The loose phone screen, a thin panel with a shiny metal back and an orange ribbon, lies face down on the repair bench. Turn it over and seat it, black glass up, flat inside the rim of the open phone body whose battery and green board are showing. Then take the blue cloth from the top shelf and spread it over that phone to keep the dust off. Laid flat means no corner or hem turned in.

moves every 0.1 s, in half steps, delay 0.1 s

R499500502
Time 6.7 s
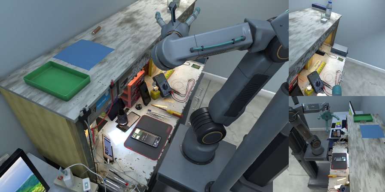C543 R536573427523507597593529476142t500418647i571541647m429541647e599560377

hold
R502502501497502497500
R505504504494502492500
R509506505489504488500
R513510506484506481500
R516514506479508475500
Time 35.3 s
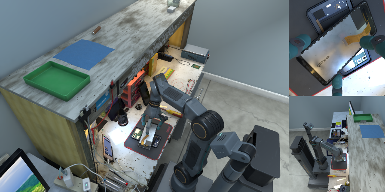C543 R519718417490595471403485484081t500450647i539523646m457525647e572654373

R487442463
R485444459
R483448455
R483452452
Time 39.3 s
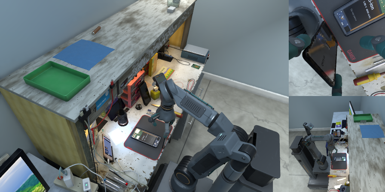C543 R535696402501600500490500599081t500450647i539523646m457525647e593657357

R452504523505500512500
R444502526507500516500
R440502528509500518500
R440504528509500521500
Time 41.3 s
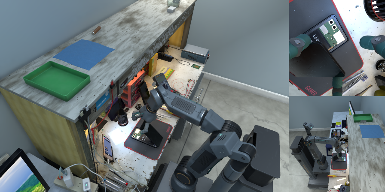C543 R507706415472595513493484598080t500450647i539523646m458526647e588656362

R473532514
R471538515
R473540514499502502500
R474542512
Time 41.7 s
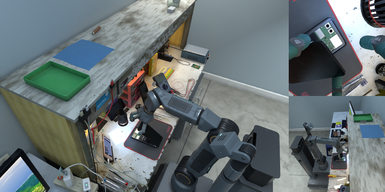C543 R504711417472595513493484599081t500450647i539523646m457525647e586655364

R478540510
R482540509
R486538507500500500500
R489532507
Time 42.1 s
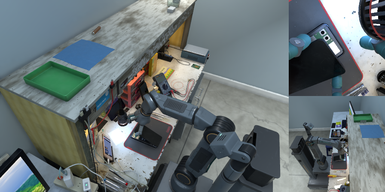C543 R500717418472595513494485599081t500450647i539523646m457525647e583654366

R492524504
R495514503
hold
hold
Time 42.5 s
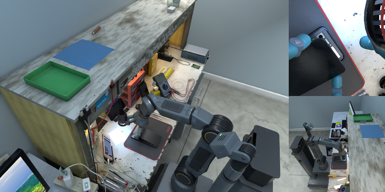C543 R499721419472595513494485599081t500450647i539523646m457525647e581654367

hold
R500500500
hold
hold
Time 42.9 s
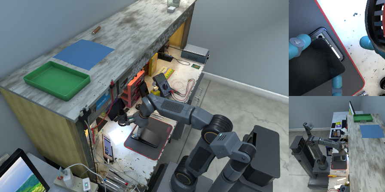C543 R498722419472595513494485599081t500450647i539523646m457525647e581654367

R497500500
R494500500
R490500502500498500500
R487500502
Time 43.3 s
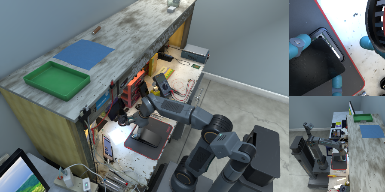C543 R498722419472595513494485599081t500450647i539523646m457525647e581654367

hold
R492502501
R496504502
R497506500
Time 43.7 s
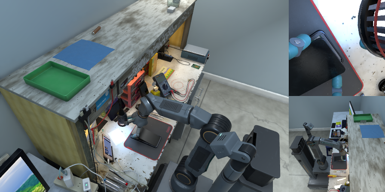C543 R497722419471595513494485599080t500450647i538523646m457525647e580654368

R503508500
R504508498i501498500m503498499
R505508497
R504508498
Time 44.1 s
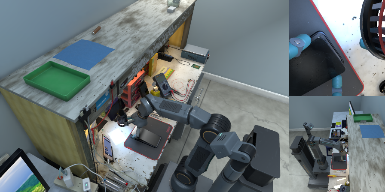C543 R497723419471595513493485599080t500450647i539523646m457525647e580654368

R503510500
hold
R500506500i499501500m502496500
hold
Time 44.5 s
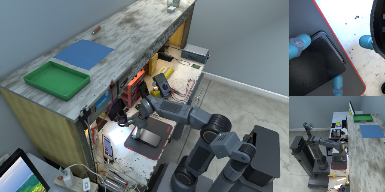C543 R497725419471595513493485599080t500450647i540521646m458526646e580654368

hold
hold
Rt500502500m502497500
Rt500501500m501499500
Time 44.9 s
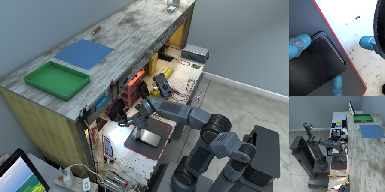C543 R497725419471595513493485599080t500450647i539523646m457526646e580654368

Rt500499500i501500500m499501500
Rt500497500i503502500m497502500
Rt500494500i505503500m495502500
Ri508505500m495502500
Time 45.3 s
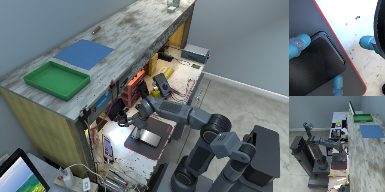C543 R497725419471595513493485599083t500449647i539523646m456527646e580654368

Rt500498500m497500500
hold
Ri502501500
hold
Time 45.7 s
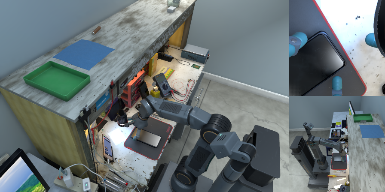C543 R497725419471595513493485599094t500445647i547527646m452528647e580654368

hold
R502492501
R502484501
R509468502
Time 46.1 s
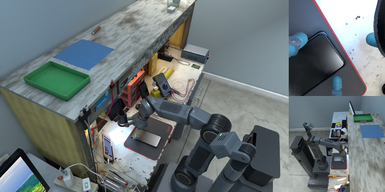C543 R497725419471595513493485599094t500445647i547528646m452528647e580654368

R519454503
R539440504502498501500
R559428508503498503500
R577418518503500505500
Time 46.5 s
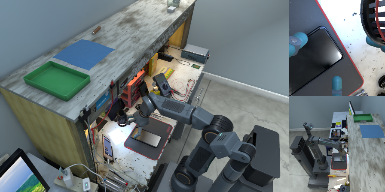C543 R500719419471595513493485599094t500445647i547528646m452528647e582654366

R582414527504500508500
R574424531504500508500
R559438526
R539460519502500504500
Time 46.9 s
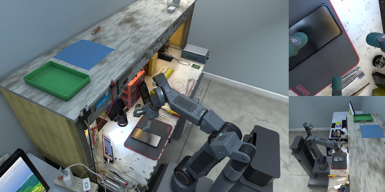C543 R511707422467593514493483598094t500445647i547528646m452528647e587656358

hold
hold
hold
hold
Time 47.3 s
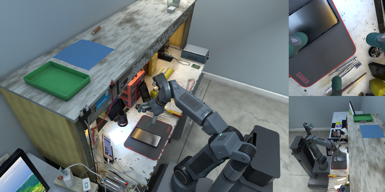C543 R516702425465593515494482598094t500445647i547528646m452528647e587656356

hold
hold
hold
R497500503
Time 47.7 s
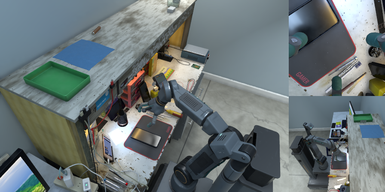C543 R516702425466593515494482598094t500445647i547528646m452528647e587656355

hold
hold
hold
hold
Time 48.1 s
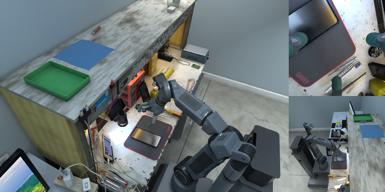C543 R516702425466593515494482598094t500445647i547528646m452528647e587656356

R500498500
R500492500e501492498
R500482500e501482498
R500470500e501470498
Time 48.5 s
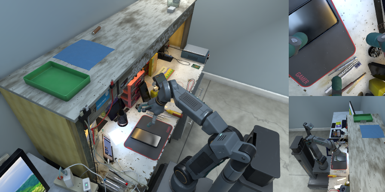C543 R516702425466593515494482598094t500445647i547528646m452528647e587656356

R499458502e501458498
R499448502e500450500
R499438502e500444500
R500430500e500442500
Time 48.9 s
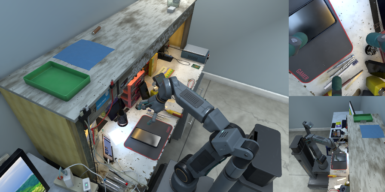C543 R516696425466593515494482598094t500445647i547528646m452528647e587651356

R500430500e500442500
R500434503e500442500
R500438503e500442500
R500444503e500442500
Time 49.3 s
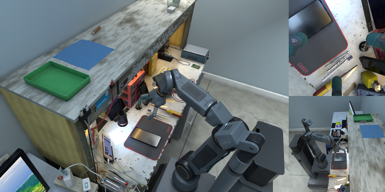C543 R516687425466593515494482598094t500445647i547528646m452528647e586642356

R500442500e501442498
R500444500e501442498
R500440500e501442498
R499442502e501442498
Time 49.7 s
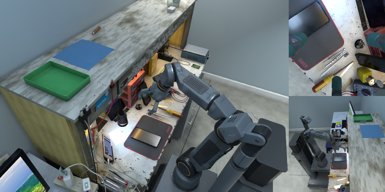C543 R516677425466593515494482598094t500445647i547528646m452528647e586633356

R499440502e500442500
R499442502e500442500
R499442502e501442498
R500442500e501442498
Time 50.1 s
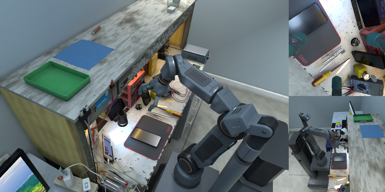C543 R516669425466593515494482598094t500445647i547528646m452528647e586624356

R500442500e501442498
R500440500e501442498
R499442502e501442498
R499442502e500442500
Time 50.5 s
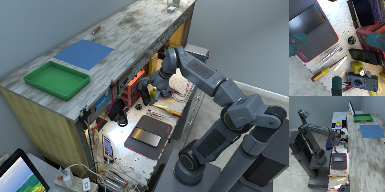C543 R516659425466593515494482598094t500445647i547528646m452528647e586615356

R499442502e500442500
R499442502e501442498
R499442502e501442498
R502442501e501442498
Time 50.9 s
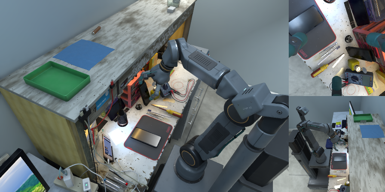C543 R516651425466593515494482598094t500445647i547528646m452528647e586606356

R502442501e501442498
R502440501e501442498
R499442502e500442500
R499446502e501442498
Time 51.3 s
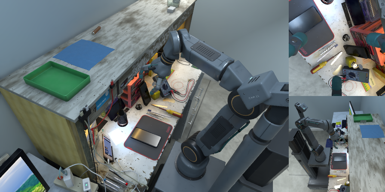C543 R516642425466593515494482598094t500445647i547528646m452528647e586597356

R499452502e501442498
R499462502e503450497
R499472502e501464498
hold
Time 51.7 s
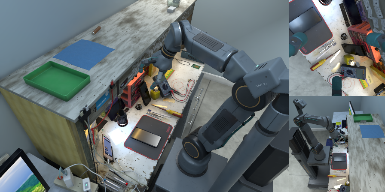C543 R516635425466593515494482598094t500445647i547528646m452528647e587588356

hold
hold
hold
R499490504502498504500t500507500i494496500m506496500
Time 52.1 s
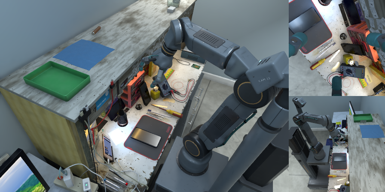C543 R516632425466593515494482598094t500445647i547528646m452528647e587586356

R498482509502496507500t500512500i490494500m511494500
R496466517506490515500t500511500i490494500
R494450526508484522500t500511500i490494500m511494500
R492434538510478532500t500508498i489494498m511494498
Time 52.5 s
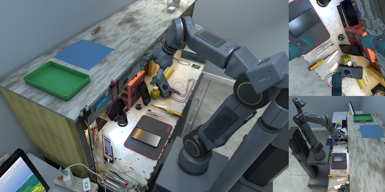C543 R515630426462591515492480598075t500455647i539523647m460523647e586586355

R489422543513474537500t500504500i497498500m503498500
R487416549513472540500t500510498i488493497m512493497
R482414550514472543500t500521494i476486491m524486491
R463420550512474542500t500499501i502501501m498501501
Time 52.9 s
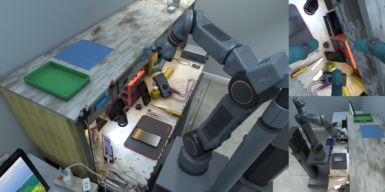C543 R513619431445583514484473595056t500463646i531518646m469518646e582586354

R443428549512474542500
R416438547509476539500
R394450544506478536500
R379466542504480532500
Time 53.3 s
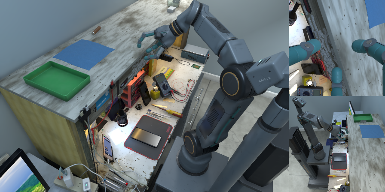C543 R506607439427568510478464591055t500464647i530518646m469518646e577584361

R371480538502482528500
R369494534501484524500
R371504529500486518500
R373510526500488516500
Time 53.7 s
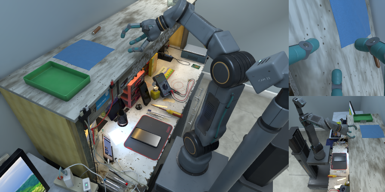C543 R487603445417556503475458587059t500463647i533519647m467519647e572583374

R376514523500488516500
R384514523500490513500
R397514520500490513500
R419510515
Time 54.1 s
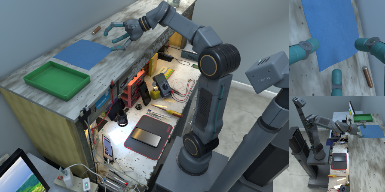C543 R468604449413550497472457586059t500463647i533519647m467519647e564585385

R441508511499496507500
hold
R485500503500498503500
hold
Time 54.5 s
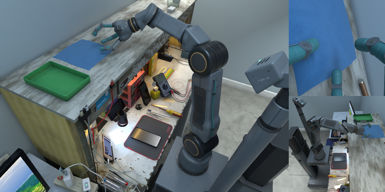C543 R457606451411546494471456585059t500463647i533519647m467519647e559586391

hold
hold
hold
hold
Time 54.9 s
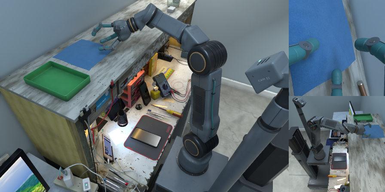C543 R456606451411546494471455585059t500463647i533519647m467519647e558586392

hold
hold
R501498498
hold
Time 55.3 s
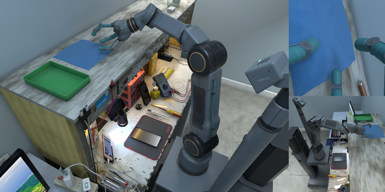C543 R456606451411546494471455585059t500463647i533519647m467519647e558586392

hold
R502506501
R500516503
R502524504
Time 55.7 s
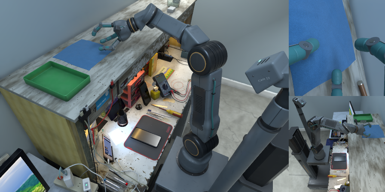C543 R456606451411546494471455585059t500463647i533519647m467519647e558586392

R502528504
R503526503
R504518501500502500500
R517510499500506500500
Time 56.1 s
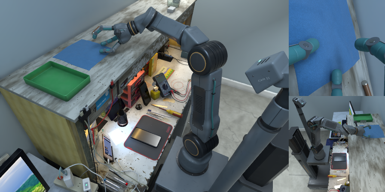C543 R456610451411545494471455585059t500463647i533519647m467519647e559586392

R534504494500512500500
R552500491500518500500
R567500491500524500500t500499500
R574500497500530500500
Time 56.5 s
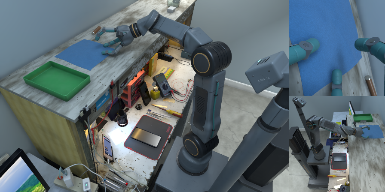C543 R460611451411545498475455586059t500463647i533519647m467519647e562585388

R577500505500538500500
R578500510500544500500
R576498515500548500500t500498500
R575500519500552500500
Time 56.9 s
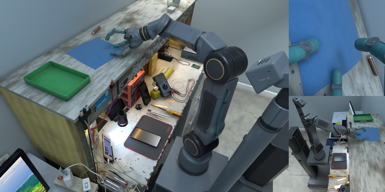C543 R470611451411545511489455589059t500463647i533519647m467519647e570584377

R573500519500552497500
R573500519500552497500
R573500519501550498500
R572500517500546500500
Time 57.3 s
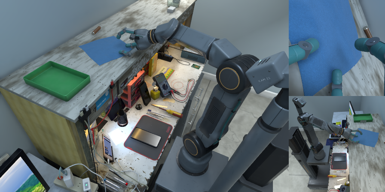C543 R482611454418545534512456589059t500462646i533519647m467519647e577584366

R568498513502540501500
R559498508500530500500
R546498505501522498500
R529500503501514498500
